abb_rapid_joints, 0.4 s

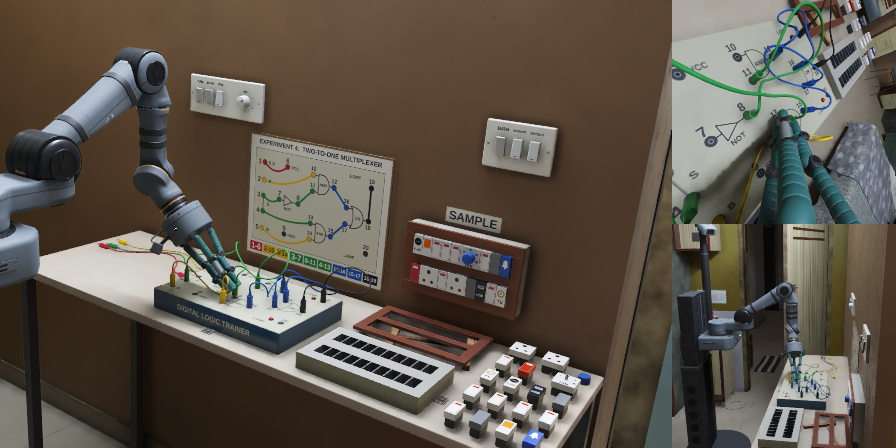R joints 4 -2 50 129 -114 49 75, 535 -214 78, 13 -66 -74, 16 -72 67, 15. Torso joints 773. Base. Camera -688 -1132 682, 84 46 -28, 49 -87 7
MoveAbsJ [3.6,-1.8,49.9,129.2,-114.4,49.0,74.6], vmax, fine, tool0;
g_MoveTo 14.5;
Set_torso [773.2];
Set_base [0.0,0.0,0.0];

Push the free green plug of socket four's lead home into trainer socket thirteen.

MoveAbsJ [5.4,1.3,45.8,128.0,-108.1,38.1,67.7], vmax, fine, tool0;
g_MoveTo 0.1;
